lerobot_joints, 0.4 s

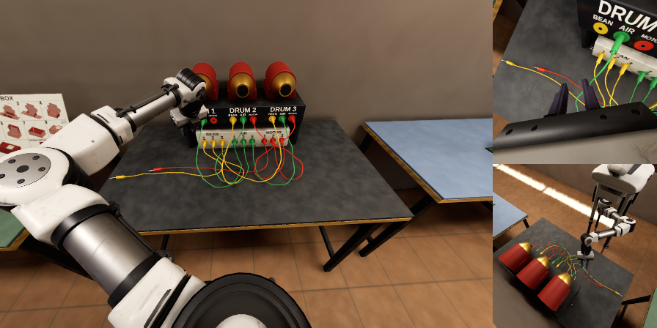R joints -61 108 87 93 -81 -83 -71, 839 180 1000, 37 29 -88, 61 -79 -1, 27. Torso joints 578. Base. Head -4 44. Camera 252 -5 1373, 72 -5 -69, -6 -100 0
{"j1.pos": -60.9, "j2.pos": 107.9, "j3.pos": 86.5, "j4.pos": 92.8, "j5.pos": -81.5, "j6.pos": -83.4, "j7.pos": -71.3, "grip.pos": 24, "t1.pos": 577.7, "forward.pos": 0.0, "left.pos": 0.0, "turn_left.pos": 0.0, "pan.pos": -3.6, "tilt.pos": 43.8}

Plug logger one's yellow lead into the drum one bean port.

{"j1.pos": -64.9, "j2.pos": 106.3, "j3.pos": 91.0, "j4.pos": 88.2, "j5.pos": -78.4, "j6.pos": -84.5, "j7.pos": -79.8, "grip.pos": 24, "t1.pos": 577.7, "forward.pos": 0.0, "left.pos": 0.1, "turn_left.pos": 0.0, "pan.pos": -3.6, "tilt.pos": 43.8}
